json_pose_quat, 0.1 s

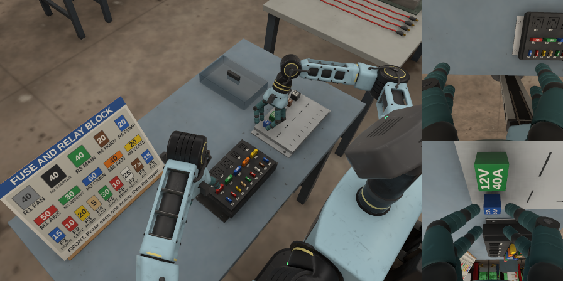R 462 -249 58, 0 45 -89, -100 1 0, 32, tips 18 -24 131, 19 24 131, -19 24 131, -19 -24 131. L 379 202 254, 0 0 -100, 0 -100 0, 112, tips 19 66 131, 19 -66 131, -19 -66 131, -19 66 131. Base. Camera 96 441 1026, 39 -42 -82, -75 -66 -2
{"right": {"position": [0.462, -0.249, 0.058], "rotation": [0.165, -0.685, 0.690, 0.166], "gripper": 0.032, "thumb": [0.018, -0.024, 0.131], "index": [0.019, 0.024, 0.131], "middle": [-0.019, 0.024, 0.131], "ring": [-0.019, -0.024, 0.131]}, "left": {"position": [0.379, 0.202, 0.254], "rotation": [0.000, -1.000, 0.000, 0.001], "gripper": 0.112, "thumb": [0.019, 0.066, 0.131], "index": [0.019, -0.066, 0.131], "middle": [-0.019, -0.066, 0.131], "ring": [-0.019, 0.066, 0.131]}, "base": [0.000, 0.000, 0.000]}

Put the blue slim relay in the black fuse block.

{"right": {"position": [0.462, -0.247, 0.059], "rotation": [0.165, -0.685, 0.690, 0.165], "thumb": [0.018, -0.025, 0.131], "middle": [-0.019, 0.023, 0.131], "ring": [-0.019, -0.023, 0.131]}}
